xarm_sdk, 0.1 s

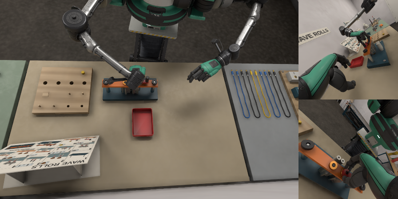R 386 -50 144, -4 11 -99, -98 -19 1, 22, tips 16 27 124, 24 64 125, 7 64 126, -10 43 56, -22 41 51. L 338 243 175, 32 -39 -87, -55 67 -50, 50, tips 15 -14 124, 24 -79 126, 6 -79 126, -10 -41 66, -22 -39 59. Base. Camera 827 5 924, -41 3 -91, -13 99 9
right.set_servo_cartesian([385.9, -49.9, 143.5, 179.2, 6.7, -79.1])
right.set_gripper_position(192)
right.move_thumb(15.6, 27.3, 124.4)
right.move_index(24.0, 64.0, 125.4)
right.move_middle(6.6, 64.0, 125.9)
right.move_ring(-10.0, 42.7, 56.0)
right.move_little(-21.7, 41.4, 50.7)
left.set_servo_cartesian([338.3, 243.3, 175.0, -150.1, 0.1, -140.7])
left.set_gripper_position(444)
left.move_thumb(15.1, -14.2, 124.2)
left.move_index(23.8, -79.4, 125.7)
left.move_middle(6.1, -79.2, 125.7)
left.move_ring(-10.0, -40.5, 65.7)
left.move_little(-21.6, -38.8, 59.4)
base.move(0.0, 0.0, 0.0)

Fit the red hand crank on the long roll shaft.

right.set_servo_cartesian([386.1, -49.8, 143.2, 179.2, 6.8, -79.1])
right.set_gripper_position(214)
right.move_thumb(15.6, 26.3, 124.4)
right.move_index(23.8, 65.6, 125.4)
right.move_middle(6.7, 65.4, 125.7)
right.move_ring(-10.5, 42.2, 56.5)
right.move_little(-21.3, 41.4, 50.7)
left.set_servo_cartesian([338.4, 243.2, 175.0, -150.1, 0.1, -140.7])
left.set_gripper_position(445)
left.move_thumb(14.6, -13.9, 124.2)
left.move_index(24.1, -80.0, 125.6)
left.move_ring(-10.1, -40.6, 65.9)
left.move_little(-21.4, -38.7, 59.4)
base.move(0.1, -0.1, 0.0)
